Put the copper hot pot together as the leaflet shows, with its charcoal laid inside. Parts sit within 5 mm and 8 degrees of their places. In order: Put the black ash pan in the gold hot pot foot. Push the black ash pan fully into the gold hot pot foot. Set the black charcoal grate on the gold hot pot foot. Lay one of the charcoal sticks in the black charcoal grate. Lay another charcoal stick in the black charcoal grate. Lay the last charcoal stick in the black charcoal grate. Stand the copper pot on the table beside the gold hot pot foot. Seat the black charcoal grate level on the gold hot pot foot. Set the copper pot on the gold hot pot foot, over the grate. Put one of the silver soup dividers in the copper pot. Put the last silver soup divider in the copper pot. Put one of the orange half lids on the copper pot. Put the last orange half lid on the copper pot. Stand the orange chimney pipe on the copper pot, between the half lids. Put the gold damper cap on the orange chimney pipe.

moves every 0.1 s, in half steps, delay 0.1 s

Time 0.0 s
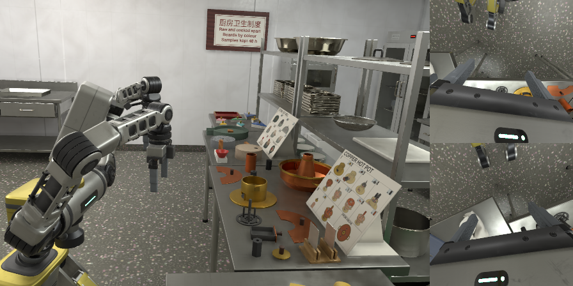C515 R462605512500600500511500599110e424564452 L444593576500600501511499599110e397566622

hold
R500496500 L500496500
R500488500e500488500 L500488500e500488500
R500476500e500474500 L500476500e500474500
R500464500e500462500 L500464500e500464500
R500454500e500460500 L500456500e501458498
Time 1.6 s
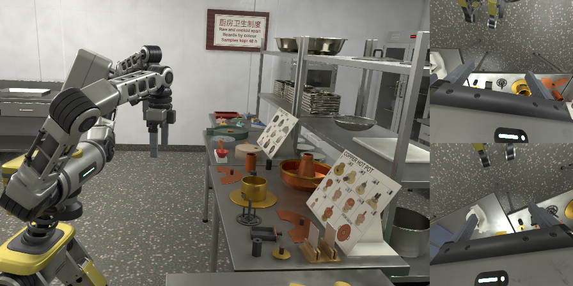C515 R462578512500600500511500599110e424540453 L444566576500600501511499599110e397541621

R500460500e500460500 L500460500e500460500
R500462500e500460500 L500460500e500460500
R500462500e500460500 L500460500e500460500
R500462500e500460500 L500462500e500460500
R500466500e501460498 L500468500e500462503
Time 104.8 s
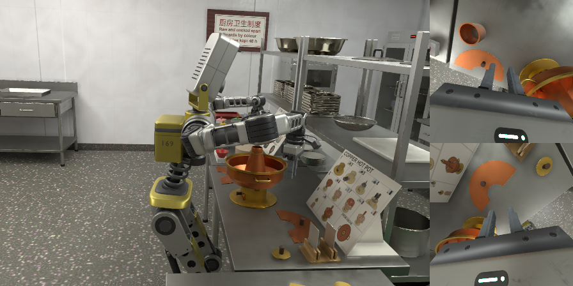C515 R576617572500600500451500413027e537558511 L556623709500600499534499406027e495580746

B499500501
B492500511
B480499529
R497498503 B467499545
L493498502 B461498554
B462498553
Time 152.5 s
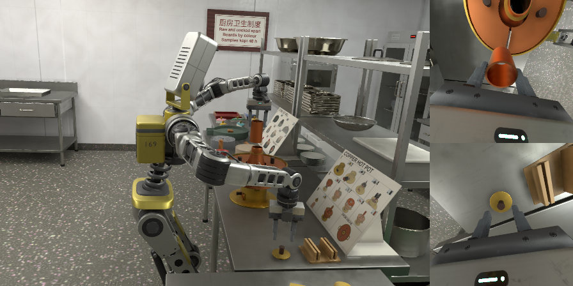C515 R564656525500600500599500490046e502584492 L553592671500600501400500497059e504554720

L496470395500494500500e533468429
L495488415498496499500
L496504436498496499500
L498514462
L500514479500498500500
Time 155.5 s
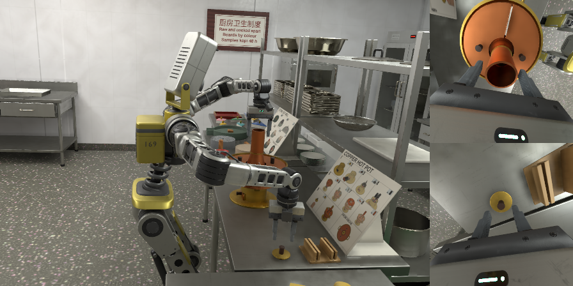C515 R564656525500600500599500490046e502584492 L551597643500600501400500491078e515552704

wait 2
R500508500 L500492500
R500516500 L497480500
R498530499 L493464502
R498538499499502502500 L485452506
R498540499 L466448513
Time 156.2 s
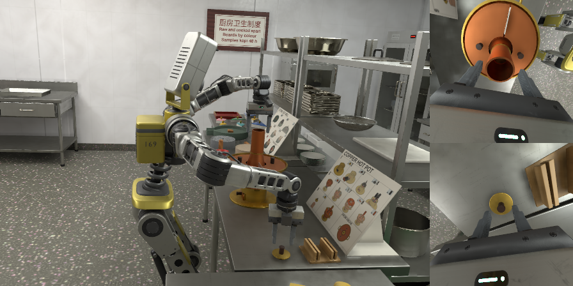C515 R564661525500600500599500490046e503584492 L550591643500600501400500492078e514550703

R500536500500500500500 L444452523500500500532
R499526502 L421468533e455480548
R499516502500500500460 L403486539e444488560
R500506500500500500460e504494501 L393500544499500502500e440498565
R500502500500500500474 L393510544
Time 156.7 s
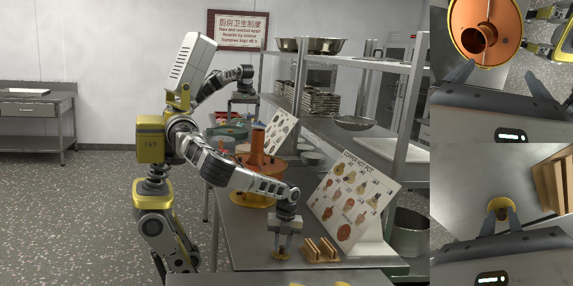C515 R564668525499600500599501489019e506585493 L530583651501600501400501492110e504545713

L407520537
R500500500 L425528531
L449518520
L471502512
L486496504
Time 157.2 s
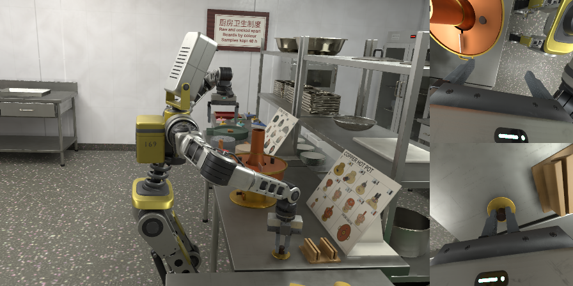C515 R564668526499600500599501489019e506584494 L510587659501600500400501491110e491548726

hold
L500500500
hold
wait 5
R499492507
R497478516
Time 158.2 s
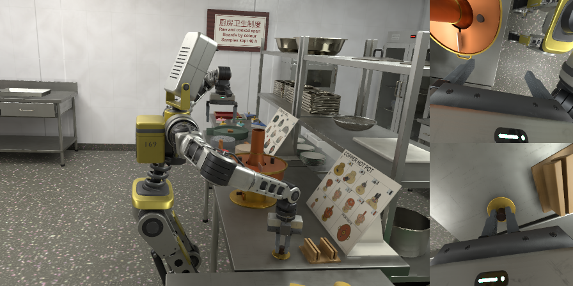C515 R564668525499600500599501489019e506584494 L509587659500600500400500491110e490548727

R497452531500498500500
R496430549
R495422569500496500500
R490422583
R490424590502496501500
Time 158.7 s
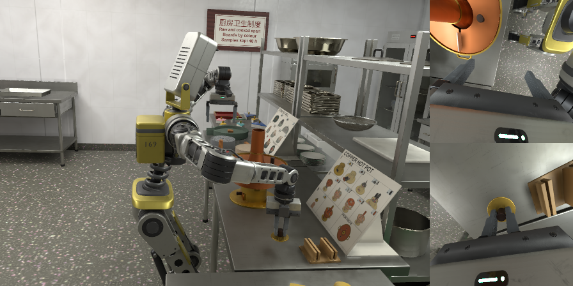C515 R563654536500600500600500491019e507582494 L509587659500600500400500491110e490548727

R491424594502494501500
R490426596e556464536
R490426596500496500500e556458539
R490424596500496500500e558454549
R490426596500496500500
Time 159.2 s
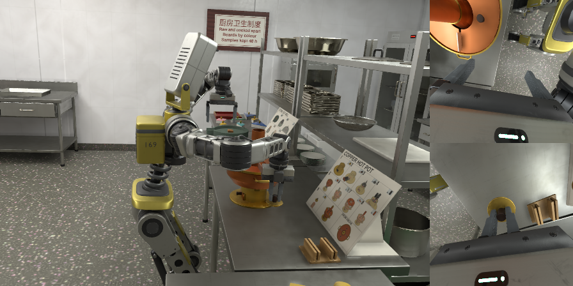C515 R560633561500600500600500495019e520574502 L509587659500600500400500491110e490548727

R491426594500496500500
R490426596502494501500
R490426596
R490426596501496498500e537446578
R491426594500496500500e530446583
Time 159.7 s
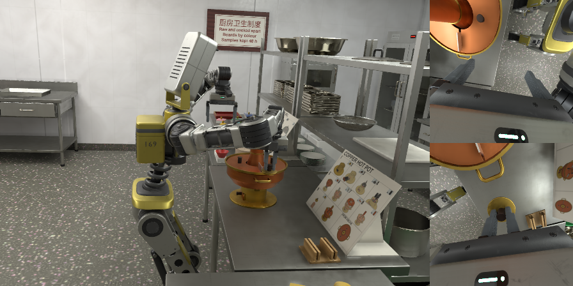C515 R557613588499600500600501499019e534562520 L509587659500600500400500491110e490548727

R491426594500496500500e525450586
R491426594500494500500e518454591
R490426596e511456593
R490426596501496498500e504458595
R490428596501496498500e496460596
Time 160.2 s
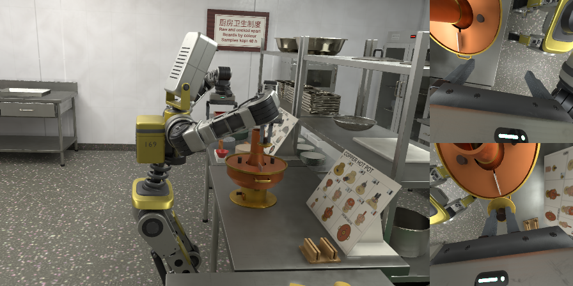C515 R554591616499600499600501504019e540546549 L509587659500600500400500491110e490548727

R491432592502496501500e490466596
R492442584500496500500
R493466570501496498500
R495492556501496498500
R497514534
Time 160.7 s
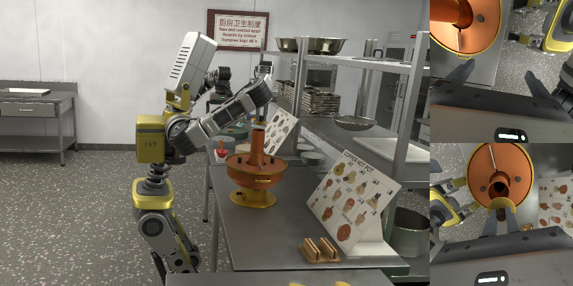C515 R552577637500600500600501507019e538540569 L509587660500600500400500491110e490548727

R499528520
R501528508
R500522503
R498512499
hold
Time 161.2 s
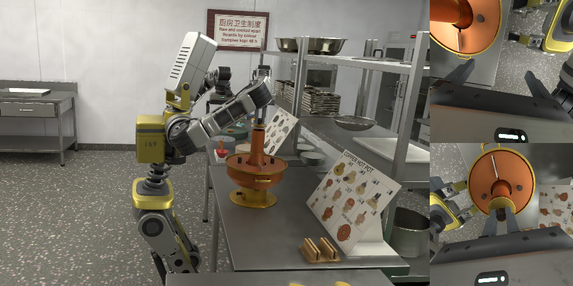C515 R551583642500600500600500508019e539543573 L509587659500600500400500491110e490548727

hold
hold
R502500501
R502502501
R500506500
R500510500
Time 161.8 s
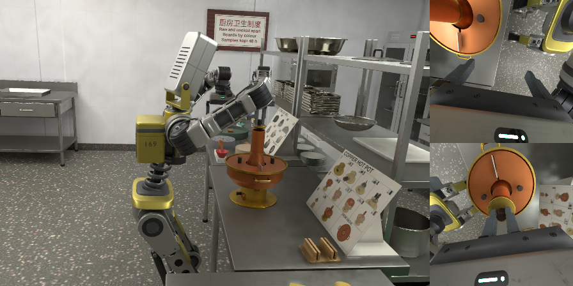C515 R551583643500600500600500508019e539543573 L509587659500600500400500491110e490548727

R500512500
R500514500499500502500
R500514500
R500512500
R500508500
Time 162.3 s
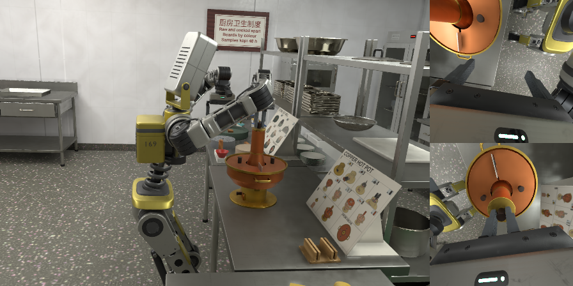C515 R551587643499600499600501508019e540544573 L509587659500600500400500491110e490548727

R500506500
hold
hold
R500502500500500500517
hold
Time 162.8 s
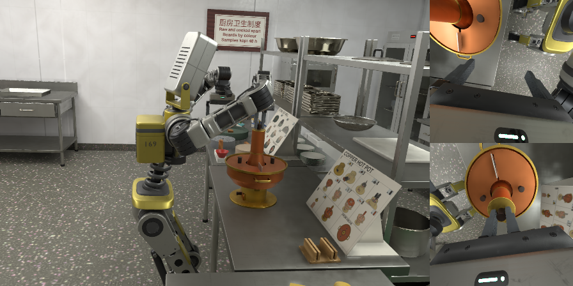C515 R551588643499600499600501508033e540545573 L509587659500600500400500491110e490548727

hold
hold
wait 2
R500490500
R500476497
R501458493
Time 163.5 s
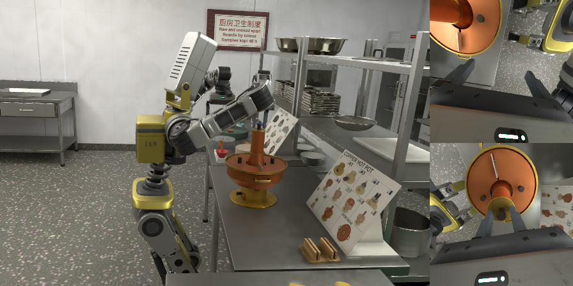C515 R551587642499600499600501508036e540544573 L509587659500600500400500491110e490548727

R503446484500500500540
R510452456500500500540
R516464425500500500540
R521482397500500500534e498494409
R521494387e494500398
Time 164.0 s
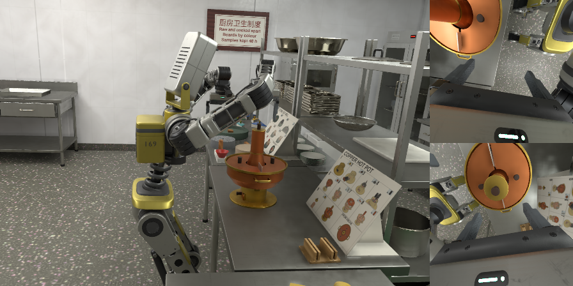C515 R554575630499600500600501508103e539541566 L509587660500600500400500491110e490548727

R520500395e485496406
R518500410e482498422
R513500438e488502449
R508500462
R504500483
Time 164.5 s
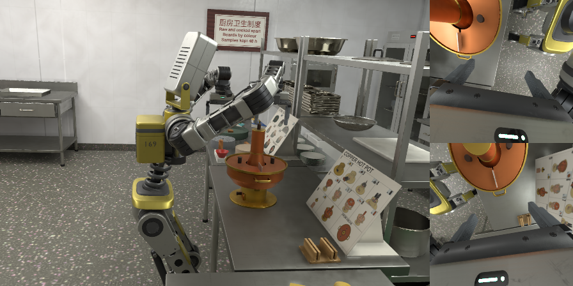C515 R559575606499600500600501508110e535541542 L509587659500600500400500491110e490548727

hold
hold
hold
hold
hold
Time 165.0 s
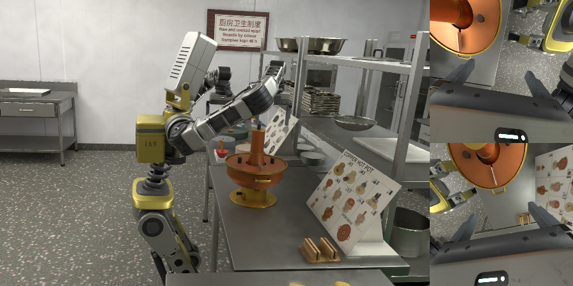C515 R559575606499600500600501508110e535541541 L509587659500600500400500491110e490548727

hold
hold
hold
hold
hold
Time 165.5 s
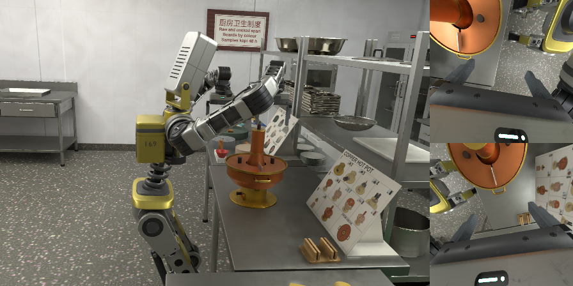C515 R559575606499600500600501508110e535541541 L509587659500600500400500491110e490548727

done
